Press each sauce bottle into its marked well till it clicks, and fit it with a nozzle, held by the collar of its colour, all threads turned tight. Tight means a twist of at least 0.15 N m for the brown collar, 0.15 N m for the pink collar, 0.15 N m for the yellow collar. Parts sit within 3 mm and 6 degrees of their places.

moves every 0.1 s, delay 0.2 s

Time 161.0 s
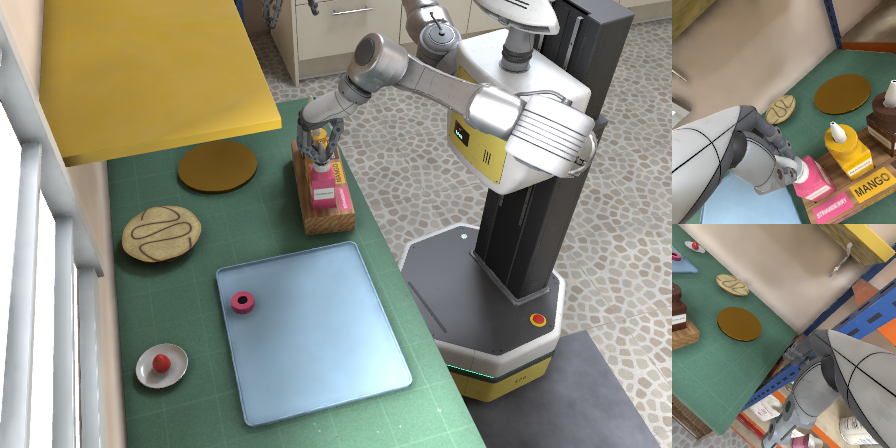C545 R474688615500600500410500456104t509490633i525612635m507613635r489613631e538673694 L492701500501600500599499515009t516465634i525439636m506441636r489446632e580645438

Lt498493498
L502500499t498492498
L502502499t498492498
L501503499t498493498
L501504499t498493498i498507497
Lt498493498
Lt498493498
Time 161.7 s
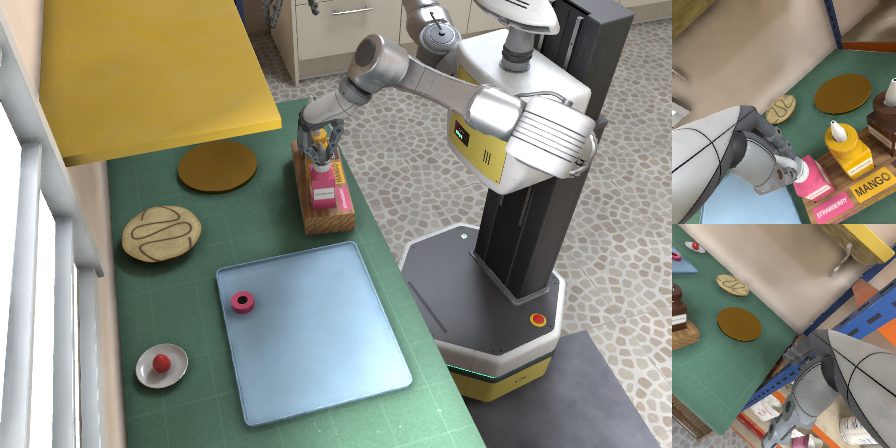C545 R474688615500600500410500456104t509490633i525612635m507613635r489613631e538672694 L492701500501600500599500515008t516465634i525439636m506441636r489446632e580646438

Lt498493498i499506498
Lt498492498
Lt498494498i499505498
L502501500500500501500t499498500i500502500m500501500
L502499500t500501500i499500500m500499500
L502498500i500499500r500499500
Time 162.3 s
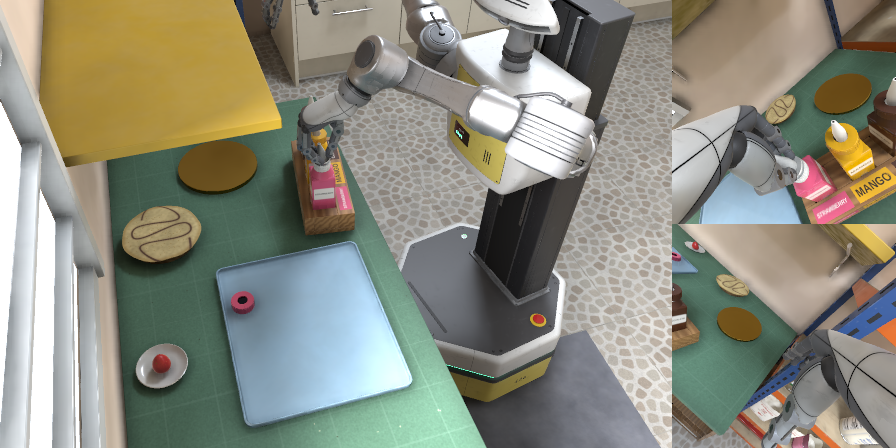C545 R474688615500600500410500456104t509490633i525612635m507613635r489613631e538673694 L492701500500600500599500515009t516465634i525439636m506441636r489446632e580646438

L502497500t500501500m500499500r500498500
L502491500500496500500t500501500i500499500m500498500
L502483499500490500500t500503500i500497500m500497500r500497500
L502475500500485501500t499506500i500492500m500491500r500492500
L501471499500481501500t499508500i500490500m500488500r500491499
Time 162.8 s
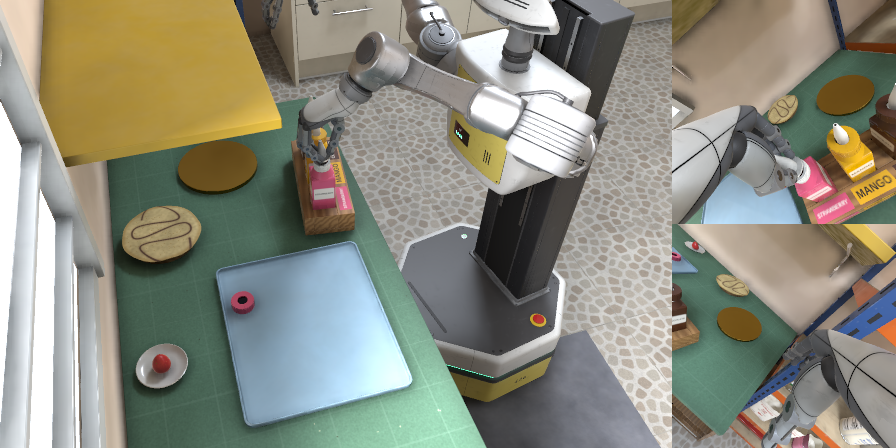C545 R474688615500600500410500456104t509490633i525612635m507613635r489613631e538673694 L492698499500600500598500521014t516468634i525437636m506438636r489444631e580644440

L496478489500479500500t499509500i500489500m500487500r500481500
L491490476500479499500t499509500i500489500m500489500r500486500e495491512
L484503464500479500500t498510500i500489500m500489500r500484500
L480512458499478500500t498511500i500489500m500489500r500486500
L477520455499478500500t498511499i500489499m500489499r500486500
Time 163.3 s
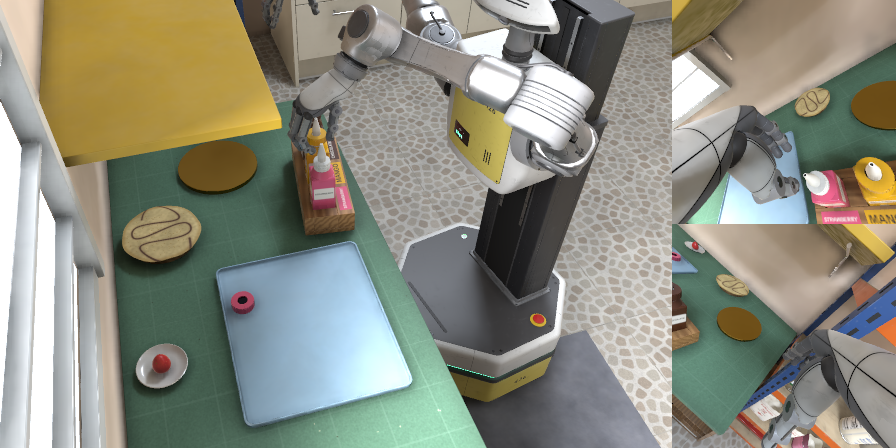C545 R474688615500600500410500456104t509490633i525612635m507613635r489613631e538672694 L488690491500600501584500555044t513481635i525420636m506420636r489423631e579638446

L474526453499479500500t499509499i500491499m500491499r500489500
L473530452499479501500t499505500e477516500
L472532452499479501500t500501500e474518502
L472534453499479501500t500499500e471521504
L472536454499478501500
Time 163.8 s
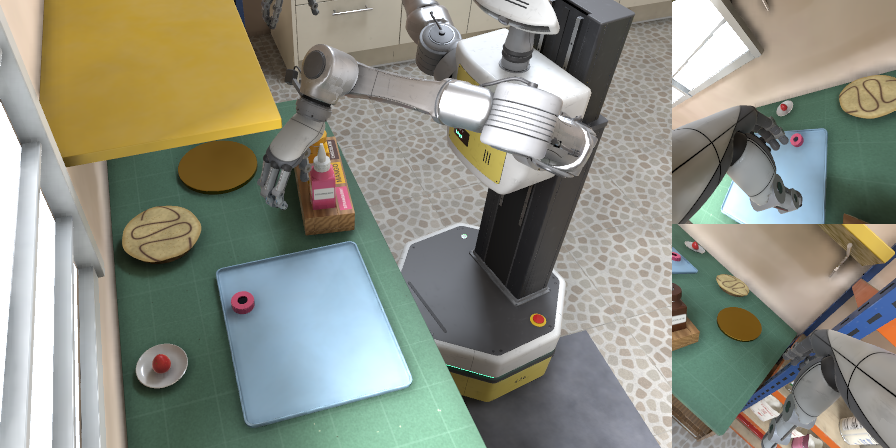C545 R474688615500600500410500456104t509490633i525612635m507613635r489613631e539672694 L474703467500600500556500583069t512493634i525408635m506407635r489407631e568645446

L473538457500478501500t500499500
L475538460500479501500
L478538463499479501500
L480536468499479501500
L485530476499483501500e472527514
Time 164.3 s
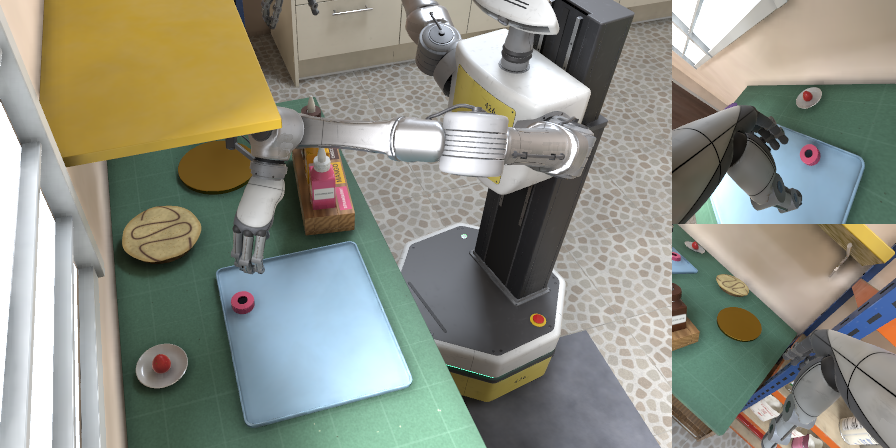C545 R474688615500600500410500456104t509490633i525612635m507613635r489613631e539672694 L459723446500600501520499598067t512491634i525407635m506407635r489407631e552660449

L490522484499489501500
L496511492499495501500
hold
hold
hold
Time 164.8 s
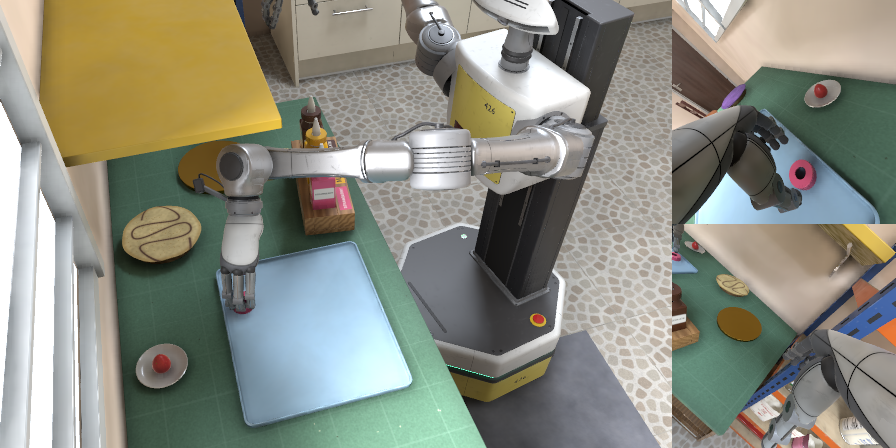C545 R474688615500600500410500456104t509490633i525612635m507613635r489613631e539672694 L454732438500600500502500600067t512491634i525407635m506407635r489407631e544668453

L500504500500500500500t500499500i500502500m500501500r500501500
L500510500500500499500t501495500i500506500m500505500r500505500
L500515500
L501517500t501495500i500506500m500505500r500505500
L501517500t501496500i500505500m500505500r500505500
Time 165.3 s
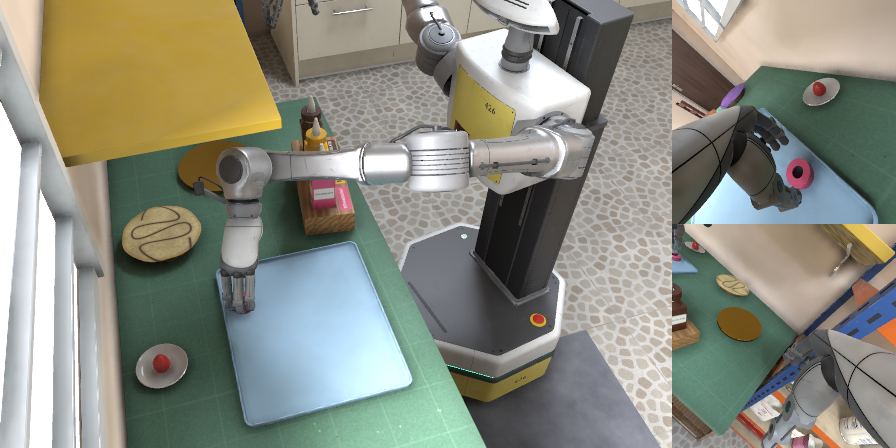C545 R474688615500600500410500456104t509490633i525612635m507613635r489613631e539672694 L453736438501600500502500600059t512487634i525412635m506411635r489411631e543670453

L501515500t501496500i500505500r500505500
L502511499t501496500i500505500m500504500r500505500
L502507499t501496500i500504500m501504500r500505500
Lt501496500i500504500m501504500r500505500
L501500500t501496500i500504500m500504500r500505500
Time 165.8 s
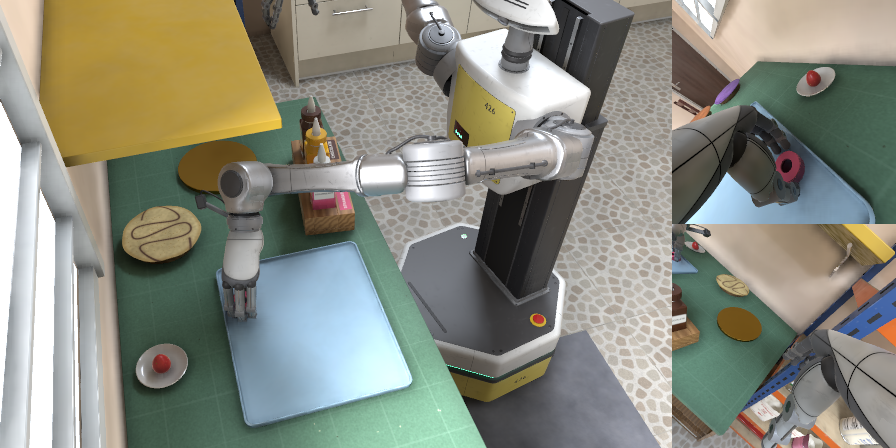C545 R474688615500600500410500456104t509490633i525612635m507613635r489613631e539672694 L453743438501600500502500600046t513481634i525420635m506418635r489418631e542674452

Lt501496500i500504500m500504500r500505500
Lt501496500i500504500m500504500r500505500
Lt500501500i500499500m500504500r500505500
Lt500499500i499500500m500499500r500503500
Lt500493499i500503500m499500500
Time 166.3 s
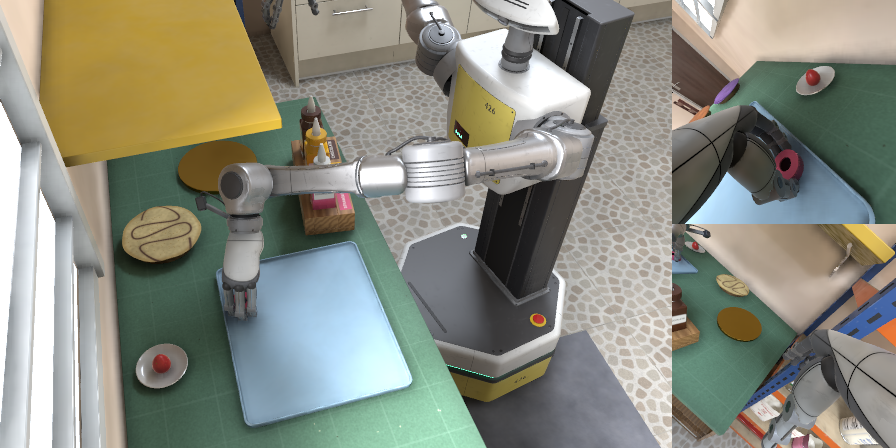C545 R474688615500600500410500456104t509490633i525612635m507613635r489613631e539672694 L453744438501600500502500600040t514479634i525423635m507423635r489426631e542674452

Lt501488498i500506499m500501499
Lt501489498m500503499
L502493500t500492499m500504499
L502486500t500494499i499505499r500501500
L501475500t500495500i499504500m500503500e500490506
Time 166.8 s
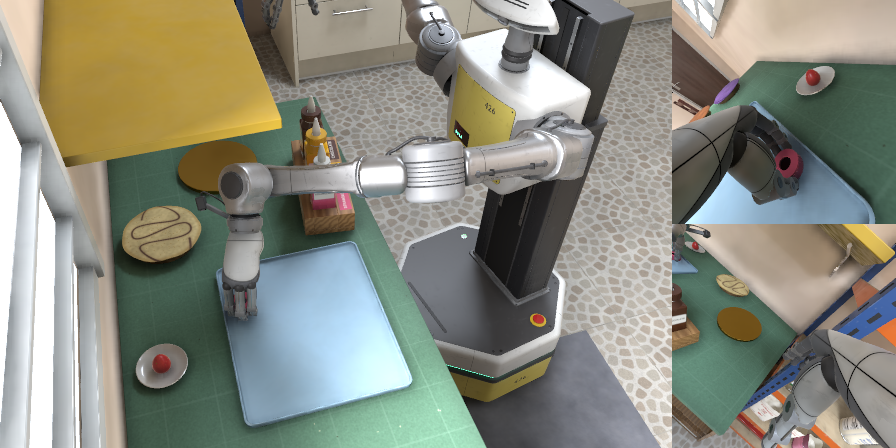C545 R474688615500600500410500456104t509490633i525612635m507613635r489613631e539672694 L453743438501600500502500600037t514477634i525423635m506422635r489428631e542674452

L502468501t500495500m500502500e501485508
L509465510500499500500
L517466520500498500500t500495499i500503499
L524466529500497500500t500495499m500501500
L528466534500497500500t500496499
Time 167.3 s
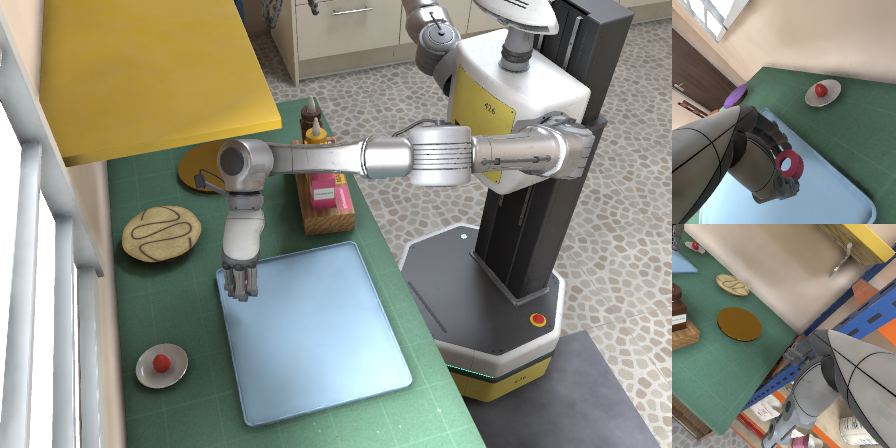C545 R474688615500600500410500456104t509490633i525612635m507613635r489613631e539672694 L456728443500600500501500600038t514478634i525424636m506423635r489428631e546664454

L530465539500497500500t500496499e515470509
L531465543500496499500t500496499e514469513
L531464545501496499500e512471515
L530463545501496499500t500496500e512471519
L528462544501497499500t500496500e513466529
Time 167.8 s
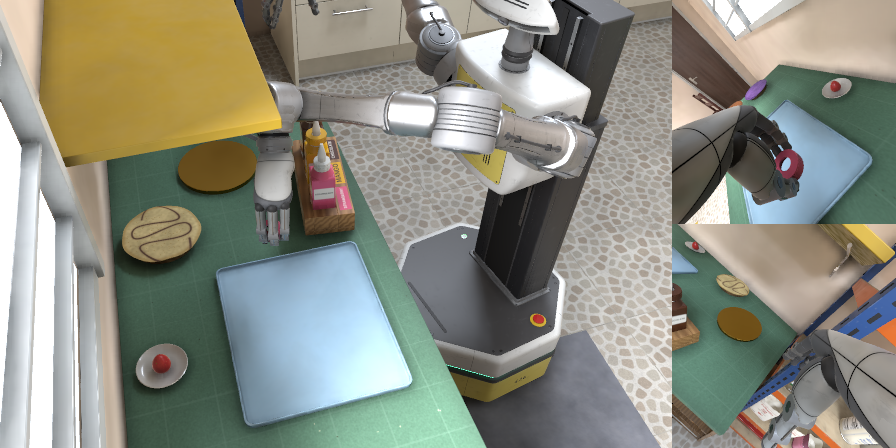C545 R474688615500600500410500456104t509490633i525612635m507613635r489613631e539672694 L471710463499600499495501600038t514478634i525424635m506422636r489429631e555648458

L525461544500497499500e513463538
L523464543500496499500e512466540
L522468542500496499500e512471541
L521477540501496499500e511476539
L520486537501497499500e508483532
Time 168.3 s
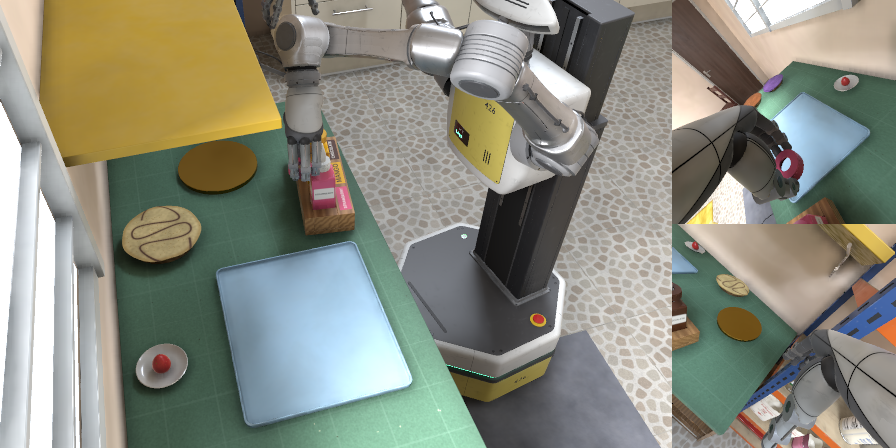C545 R474688615500600500410500456104t509490633i525612635m507613635r489613631e538672694 L484691485499600499489501599039t514478634i525424635m506422636r489429631e563630475

L517498530500498499500
L513506522500498499500
L508506512
hold
L502500500
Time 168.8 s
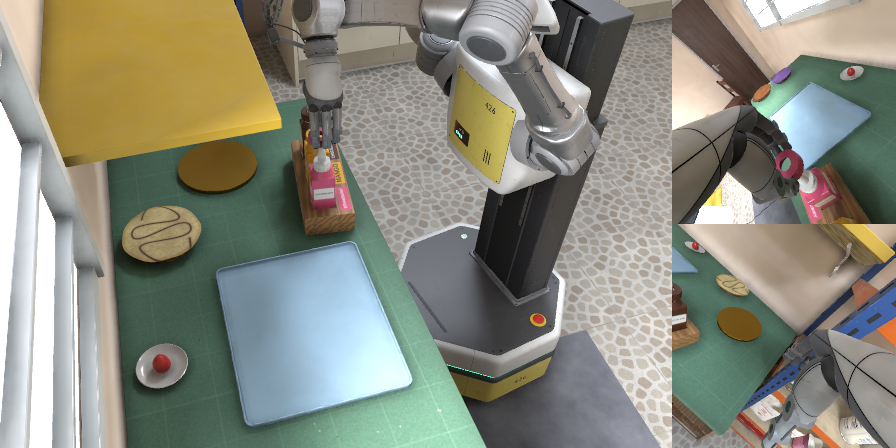C545 R474688615500600500410500456104t509490633i525612635m507613635r489613631e538673694 L492690499500600499484501599039t514478634i525424635m506422636r489429631e566625485

hold
hold
L502502500
L502506501
L502512501
L502517500
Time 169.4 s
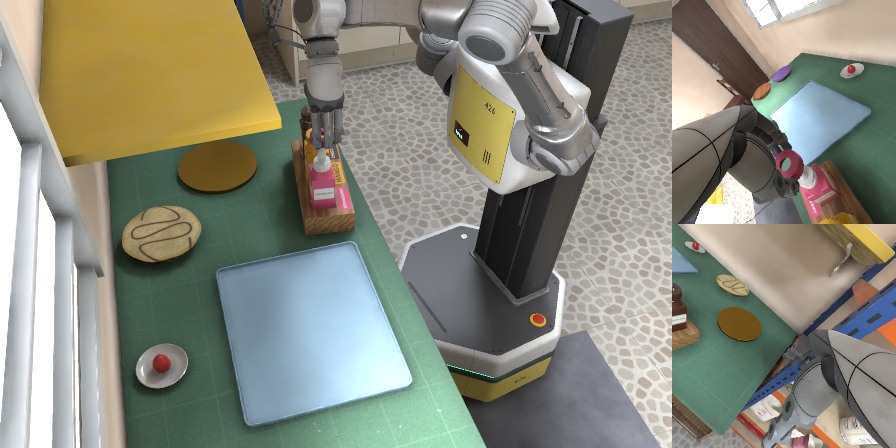C545 R474688615500600500410500456104t509490633i525612635m507613635r489613631e538673694 L492691500501600500485500599039t514478634i525424635m506422636r489429631e566625485

L502520499
L502519499
L501515500
L501511500
L502508500
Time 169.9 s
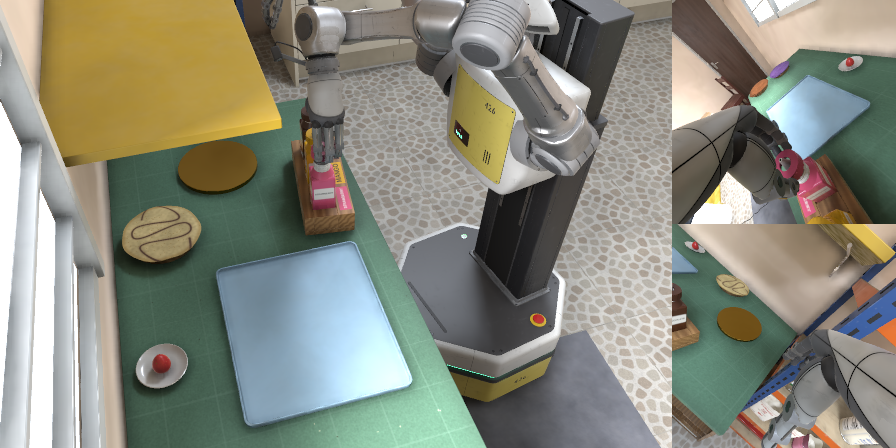C545 R474688615500600500410500456104t509490633i525612635m507613635r489613631e538673694 L492701500501600500485501599039t514478634i525424635m506422636r489429631e563627484

L502506500
L502505499
L501504499
hold
hold
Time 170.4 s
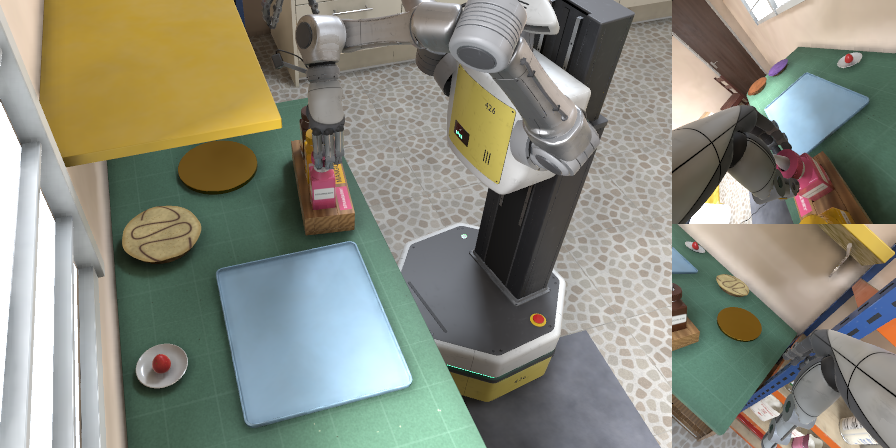C545 R474688615500600500410500456104t509490633i525612635m507613635r489613631e538673694 L492704500501600500485501599039t514478634i525424635m506423635r489429631e562628483

hold
L501500499501506501500i499501500
L501500499501514501500
L502500499501529500500t501496499e514497480
L501500499500543500500
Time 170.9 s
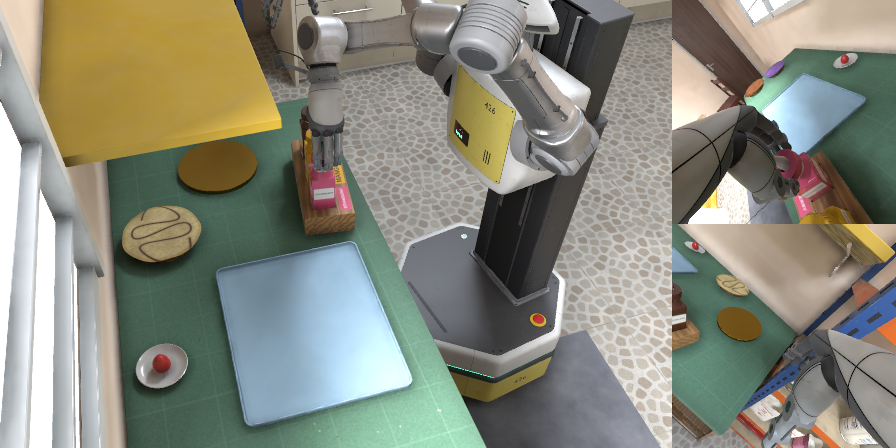C545 R474688615500600500410500456104t509490633i525612635m507613635r489613631e538673694 L492705500500600500494500600039t514478634i525424635m506423636r489429631e563628481

L502498500500551501500
L502498500501552501500t500497500
L502499500501552501500e525515448
L501499500501552501500
L501499500501553501500
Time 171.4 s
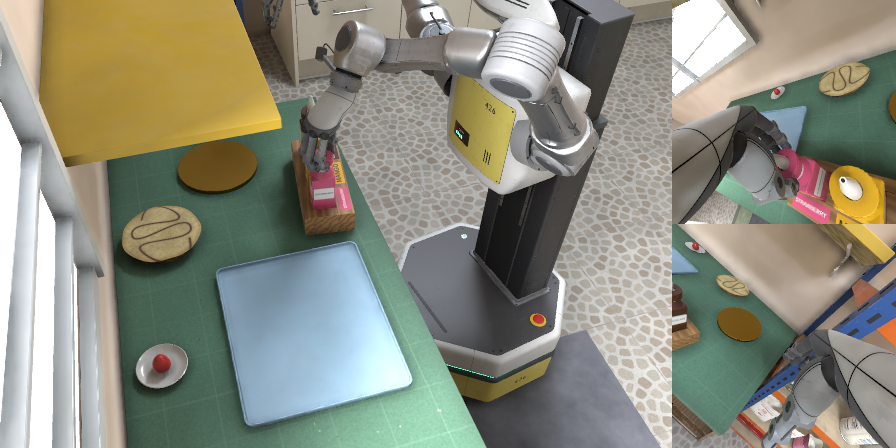C545 R474688615500600500410500456104t509490633i525612635m507613635r489613631e538673694 L492705500501600500571500570039t514478634i525423636m506422636r489429631e575630459

L501499499501553500500e521528454
L501499500501552501500
L501498500501552501500
L502498500501552501500
L502499500501552500500
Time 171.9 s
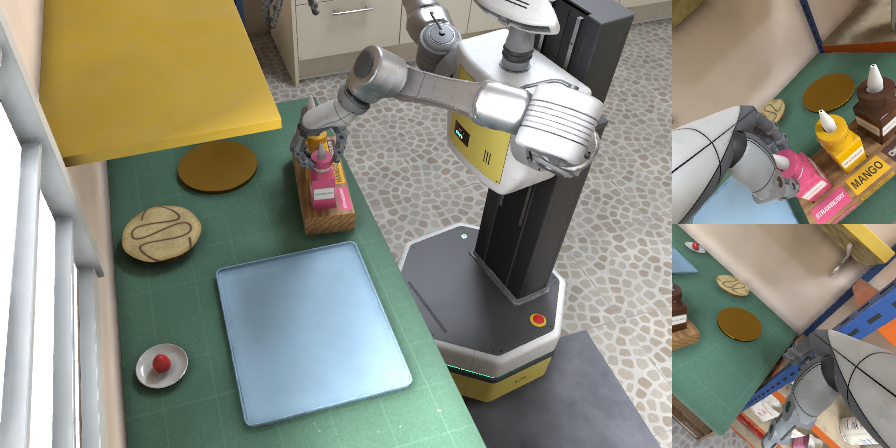C545 R474688615500600500410500456104t509490633i525612635m507613635r489613631e539672694 L492705500501600499598499483039t514478634i524424635m506422636r489429631e584644437

L502499500501552500500
L502499500501552500500e474536489
L501499499502552500500
L501499499502551500500
L501499499501545499500e461527509
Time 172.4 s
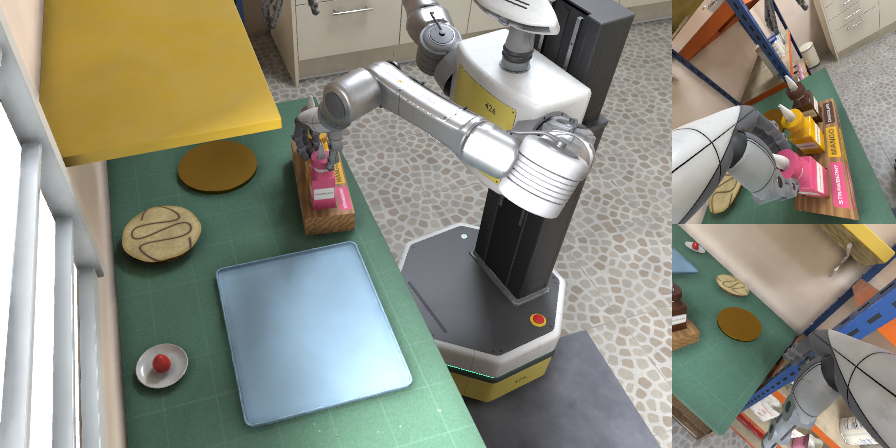C545 R474688615500600500410500456104t509490633i525612635m507613635r489613631e539673694 L493705500500600499545499411039t514479634i524424635m506422636r489429631e575661430

L501499500501535499500
L501499500500521499500
hold
hold
hold
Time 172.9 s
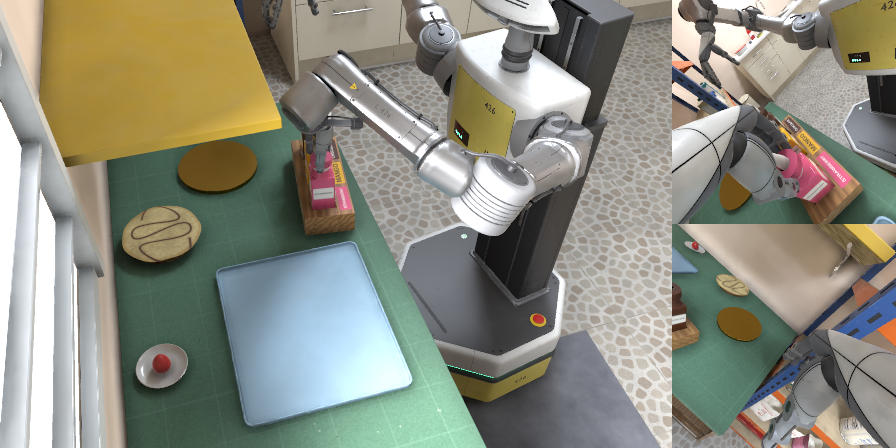C545 R474688615500600500410500456104t509490633i525612635m507613635r489613631e539672694 L493705500500600500494500400039t514478634i524424635m506422636r489429631e562670433

Lt500497500
L501499500500499500500t500499500i500501500m500501500
L501499499500497500500t500500499i500499500m500499500
L501499499501492500500t500501500r500499500
L501499499501486501500i500499500m500499500e512493495
L502499499500471501500t500501500i500499500m500499500r500498500
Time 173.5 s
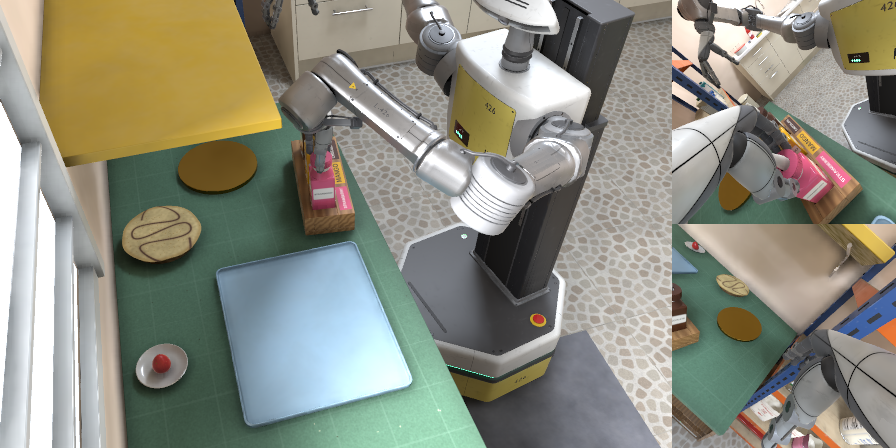C545 R474688615500600500410500456104t509490633i525612635m507613635r489613631e539672694 L493705500500600500498500400040t514479634i524423636m506422636r489429631e563669433

L502499500499457500500t500502500i500498500m500498500r500498500
L503498500500450500500t500503500i500496500m500496500r500496500e539467496
L502498500500448501500
L501498500500448501500t500501500i500497500r500494500
L501499500500448501500t500499500i500499500r500493500
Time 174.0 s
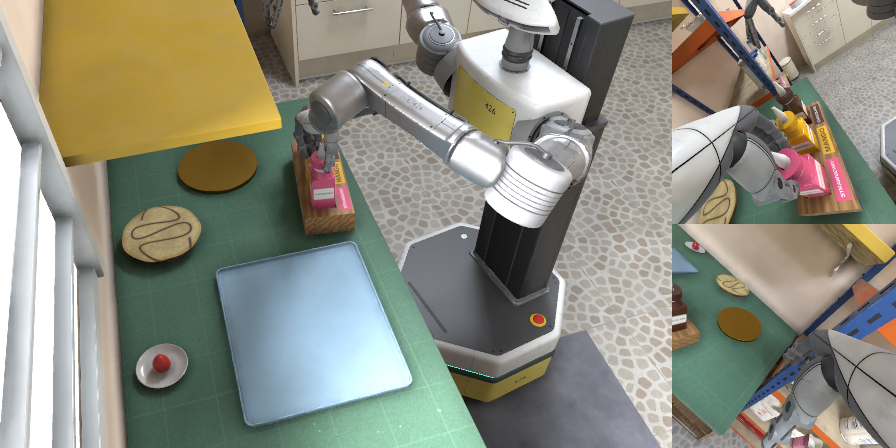C545 R474688615500600500410500456104t509490633i525612635m507613635r489613631e539672694 L493705500501600499560499420047t513482634i525419636m506419636r489425631e580655430

L501499500500448501500e511465523
L501499500500448501500
L501499500499448501500
L501499500499448501500e483472539
L501499500499448501500
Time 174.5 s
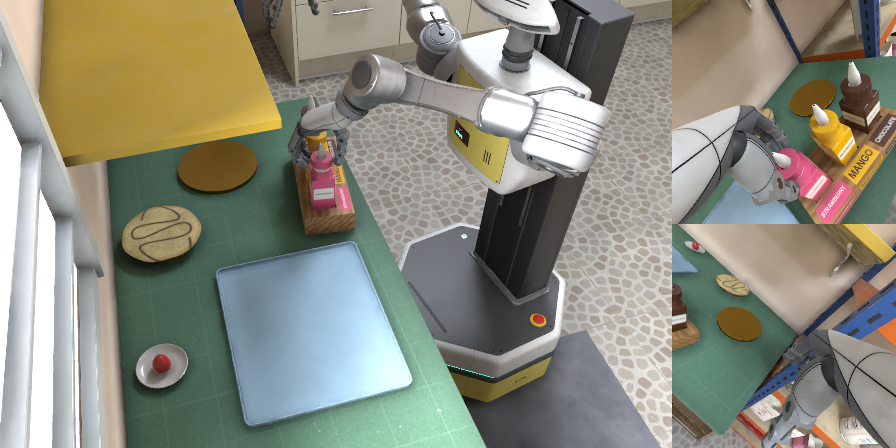C545 R474688615500600500410500456104t509490633i525612635m507613635r489613631e539672694 L492705500501600501600499501048t513481634i525418636m506417636r489417631e584639442

L501499501499448501500e476474552
L501499501498448500500
L501499500498447499500
L501499500499447499500e471490555
L501499500499448500500
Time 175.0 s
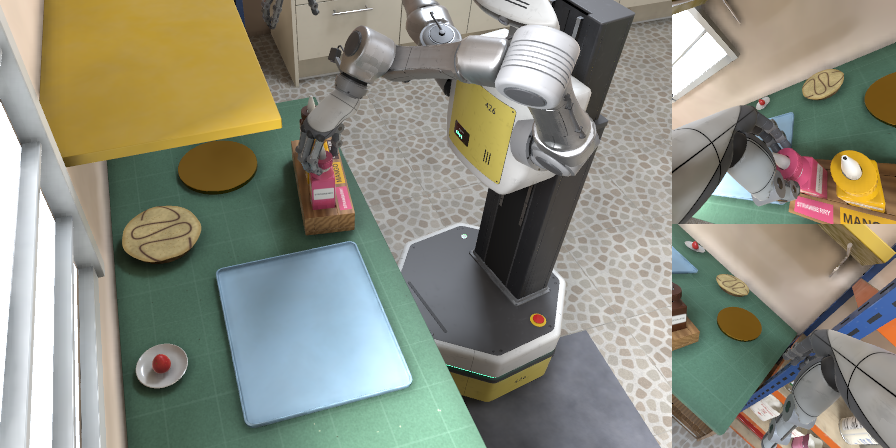C545 R474688615500600500410500456104t509490633i525612635m507613635r489613631e538672694 L492705500500600501558499581048t513481634i525418636m506417636r489417631e572627467

L502498500499448500500
L502499499499449499500
L501500499499456498500e475510534
L501500500499466498500e483506535
L502499500499480499500
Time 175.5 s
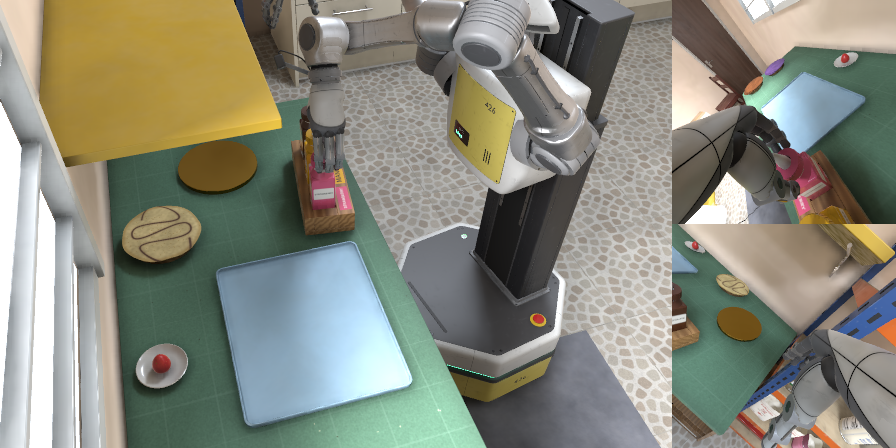C545 R474688615500600500410500456104t509490633i525612635m507613635r489613631e538672694 L492705500499600501470499595048t513481634i525418636m506417636r489417631e560628489

hold
L502499499500499500500
L501500499
Lt501497500i500502500m500503500r500502500
L501500501500502500500t501494500i500506500m500506500r500505500
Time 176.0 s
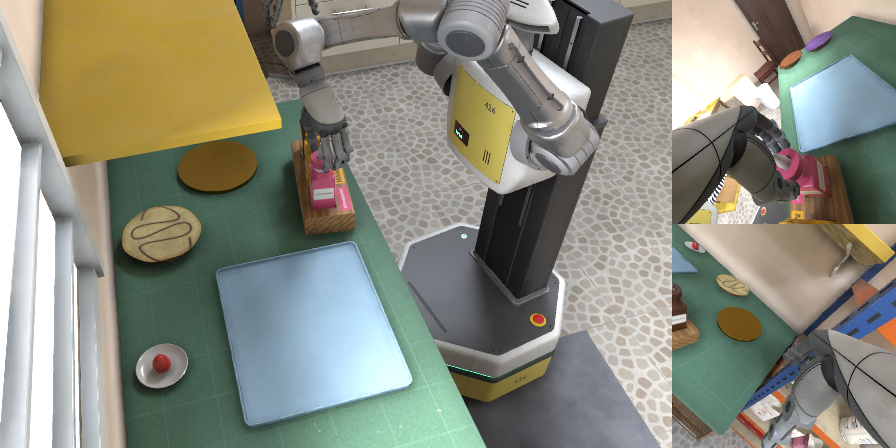C545 R475688615500600500410500456104t509490633i525612635m507613635r489613631e538672694 L492705500500600500447500585048t513481634i525418636m506417636r489417631e558628494

L501499500500503500500t501494500e500499503
L502499499500503500500t501495500i500506500m500506500r500505500
L501499500500504500500t500498499i500502499m500502499r500506500
L501499500500506500500m500501499
L501499500500510501500
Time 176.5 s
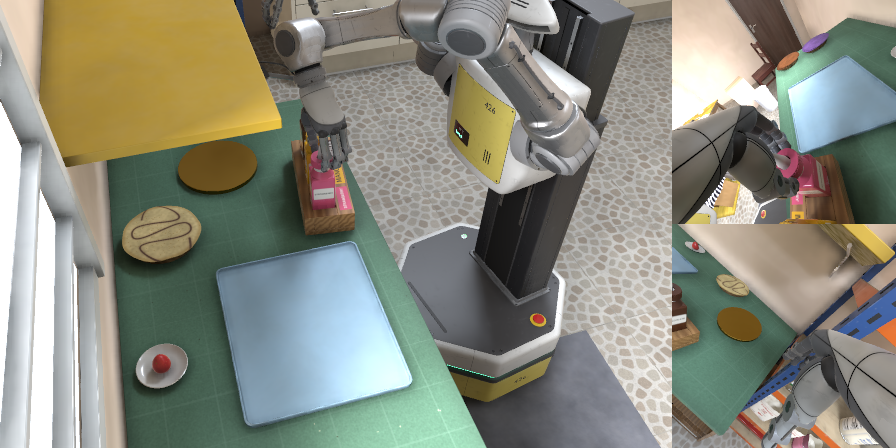C545 R474688615500600500410500456104t509490633i525612635m507613635r489613631e538672694 L492705500500600500451500587039t514477635i525422636m506422636r489423631e559628495

L502499500500519501500i500502500
L502499501500529500500
L502499501500540500500
L502499500501549501500e526492466
L502499500501553501500
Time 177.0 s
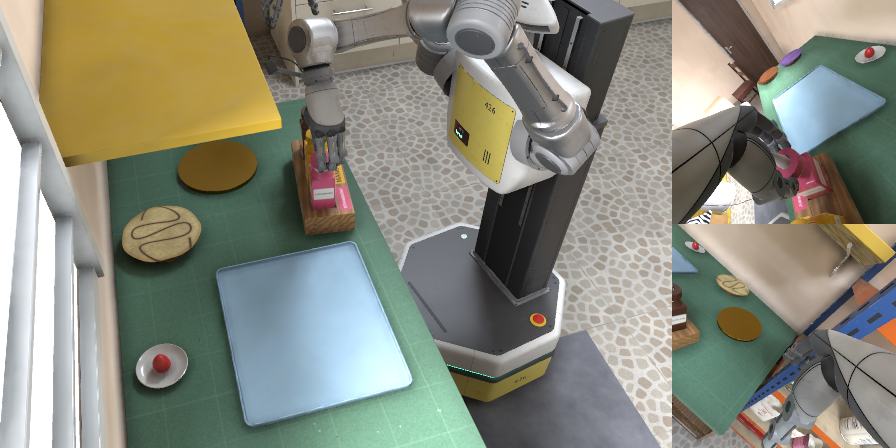C545 R474688615500600500410500456104t509490633i525612635m507613635r489613631e538672694 L492705500501600500483500599040t514477634i525421636m506421636r489427631e565625487

L502499500501554500500
L501499499501554500500e527510445
L501499499501554501500
L501499499501554501500
L501499498501554501500e521527446
